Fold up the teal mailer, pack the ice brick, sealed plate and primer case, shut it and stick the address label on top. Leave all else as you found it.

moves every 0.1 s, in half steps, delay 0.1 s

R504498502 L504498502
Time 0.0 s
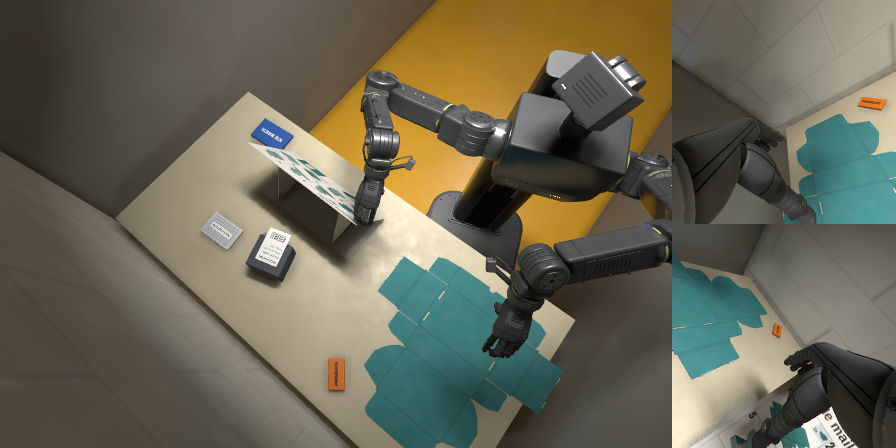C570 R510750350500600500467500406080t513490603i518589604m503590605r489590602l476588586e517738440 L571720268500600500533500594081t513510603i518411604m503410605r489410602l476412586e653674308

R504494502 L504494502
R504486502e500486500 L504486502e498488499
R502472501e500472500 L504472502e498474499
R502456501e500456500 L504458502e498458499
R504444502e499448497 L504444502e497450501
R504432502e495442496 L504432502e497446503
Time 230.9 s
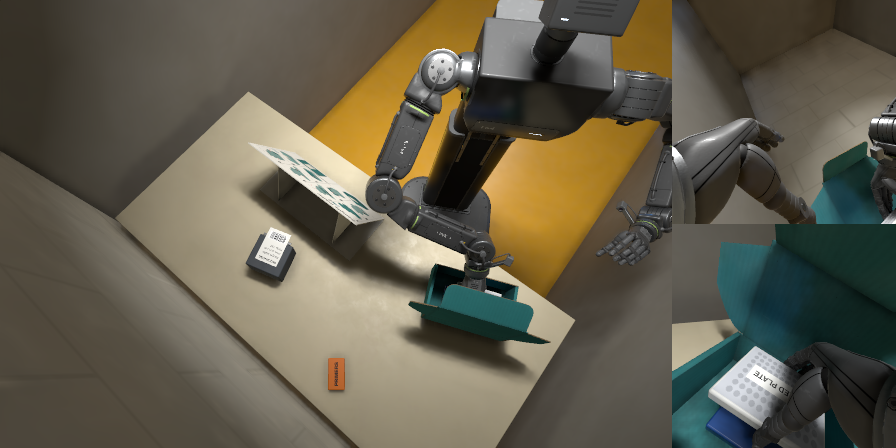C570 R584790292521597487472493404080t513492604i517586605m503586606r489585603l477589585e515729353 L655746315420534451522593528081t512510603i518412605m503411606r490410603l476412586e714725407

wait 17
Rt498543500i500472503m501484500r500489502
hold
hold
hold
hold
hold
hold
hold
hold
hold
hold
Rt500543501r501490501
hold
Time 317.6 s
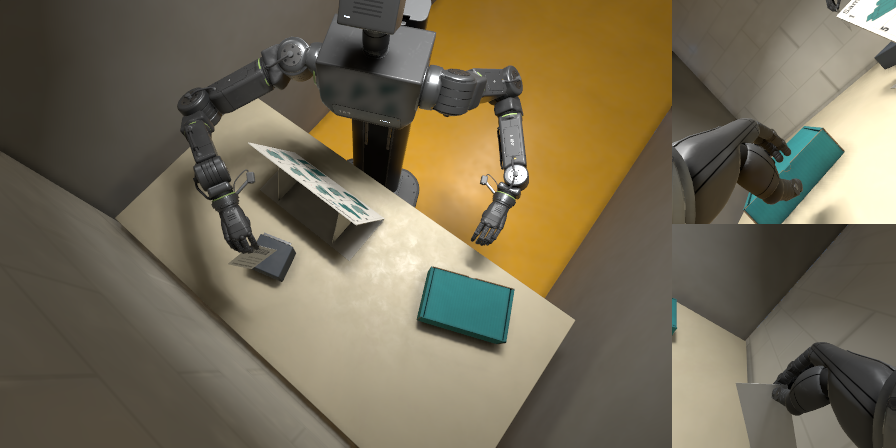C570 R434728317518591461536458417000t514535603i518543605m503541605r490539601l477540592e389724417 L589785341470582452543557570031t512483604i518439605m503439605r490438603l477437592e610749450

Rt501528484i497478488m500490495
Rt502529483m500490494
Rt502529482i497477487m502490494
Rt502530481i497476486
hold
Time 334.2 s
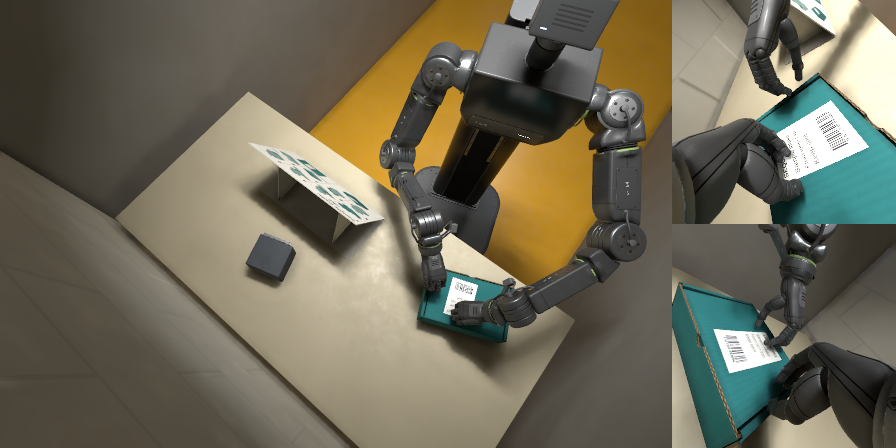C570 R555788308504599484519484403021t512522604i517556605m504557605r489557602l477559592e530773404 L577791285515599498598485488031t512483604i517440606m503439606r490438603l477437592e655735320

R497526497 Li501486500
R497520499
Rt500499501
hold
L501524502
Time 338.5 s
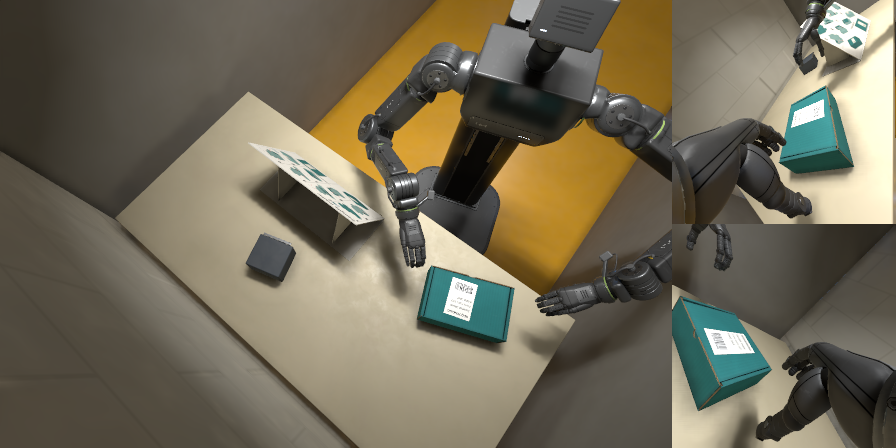C570 R540773325506594467519466408070t512498605i518580605m504580605r489581602l477582589e514771426 L629770291483598496596518523070t513502604i518419606m504419605r489419603l477421590e713719345

hold
hold
hold
L500500504
R497500503 L498502505
hold
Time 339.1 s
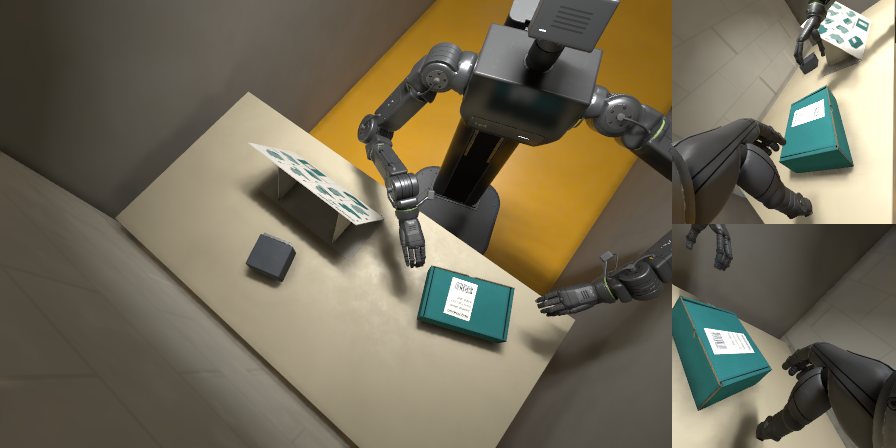C570 R540773325506594467519466408070t512498605i518580605m504580605r489581602l477582589e514771426 L629770291483598497596517523071t513502604i518419606m504419605r489418603l477421590e713719345

hold
R499500503
L499498503
hold
hold
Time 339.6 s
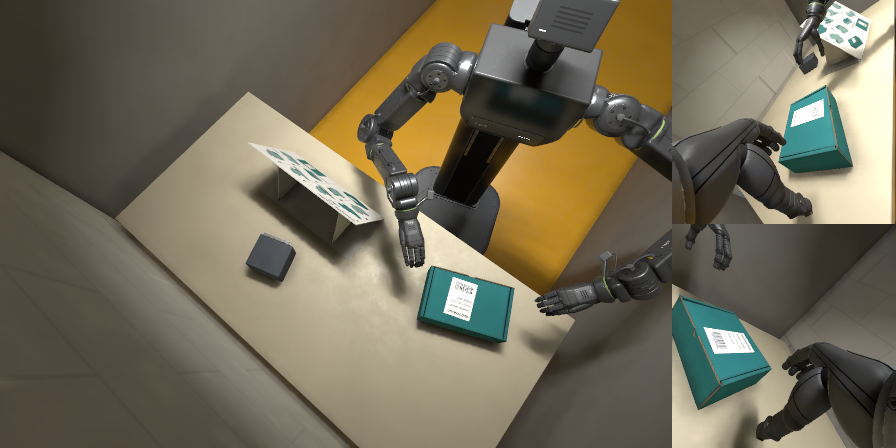C570 R540773325506594467519466408070t512498605i518580605m504580605r489581602l477582589e514771427 L629771291483599497596517523071t513502604i518419606m504419605r489418603l477421590e713719345

hold
hold
hold
hold
hold
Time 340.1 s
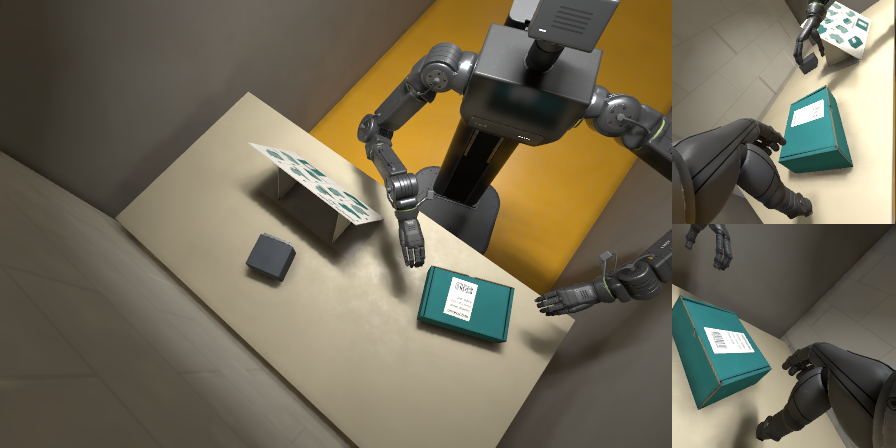C570 R540773325506594467519466408070t512498605i518580605m504580605r489581602l477582589e514771427 L629771291483599497596517523071t513502604i518419606m504419605r489418603l477421590e713719345

done
